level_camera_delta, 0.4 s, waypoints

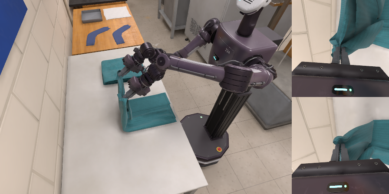R -147 688 752, -73 66 -18, 64 75 17, 4. L -107 688 580, -72 67 -18, 65 75 16, 3. Base. Camera 987, -1 76 65, 100 1 0

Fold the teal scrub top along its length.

R533518508500500500498 L533519508500500500497 B500500500
